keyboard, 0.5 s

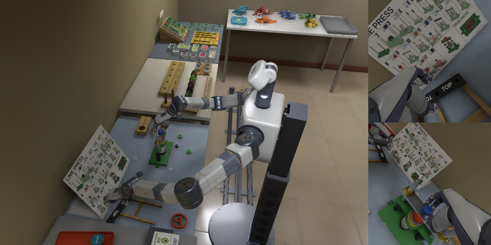R -121 1147 1375, -7 100 -1, -98 -7 -19, 11, tips 19 35 122, 29 67 126, 7 55 123, -10 43 56, -22 42 51. L -310 1262 940, 0 100 0, 92 0 -40, 59, tips 15 -10 124, 24 -84 125, 6 -84 125, -10 -40 66, -21 -39 60. Base. Camera 2088, 1 62 79, 100 -2 0

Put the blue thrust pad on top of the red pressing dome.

R> a1 r3 z29 thumb -3 -35 8 index 2 24 2 middle 1 27 5 ring 0 -4 3 little 0 -2 2
